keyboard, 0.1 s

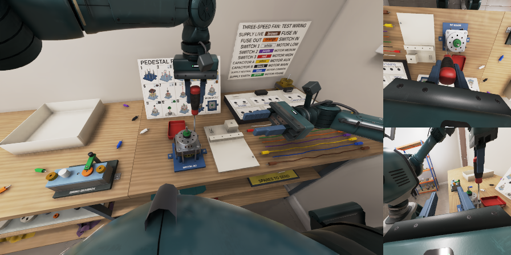R 163 232 247, -99 0 -16, -16 0 99, 48. L 11 220 349, 1 100 -1, -100 1 2, 29. Base. Head -10 45. Camera 472, 0 71 71, 100 0 0

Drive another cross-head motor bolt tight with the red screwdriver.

L> w1 e12 x29
